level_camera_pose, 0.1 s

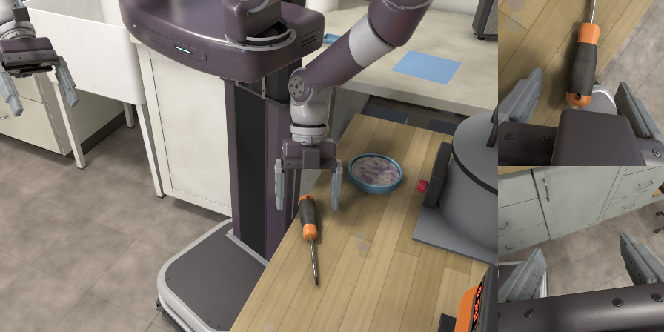R -382 438 724, 42 64 -64, -67 -25 -70, 94. L 101 617 637, -1 91 -42, -100 -1 1, 94. Camera 1501, -1 63 77, 100 2 0
R404609431542564436433475430094 L525654409499591458400499501094

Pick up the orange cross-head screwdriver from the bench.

R405609431542564436433475430094 L525654409499591458400499501054
